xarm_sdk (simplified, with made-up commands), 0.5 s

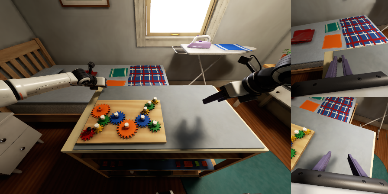R 451 -370 155, 48 5 -87, 10 -100 0, 69. L 752 233 66, 70 -6 -71, -9 -100 -1, 19. Base. Camera 152 -9 490, 73 -8 -68, -10 -99 0
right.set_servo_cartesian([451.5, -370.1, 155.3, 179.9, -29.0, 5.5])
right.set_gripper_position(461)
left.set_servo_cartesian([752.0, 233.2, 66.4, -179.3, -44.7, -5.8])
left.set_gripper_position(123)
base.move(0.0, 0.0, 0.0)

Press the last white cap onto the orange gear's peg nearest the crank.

right.set_servo_cartesian([451.4, -370.1, 155.3, 179.8, -29.0, 5.5])
left.set_servo_cartesian([629.4, 224.4, 91.6, -179.4, -44.2, -18.7])
left.set_gripper_position(0)
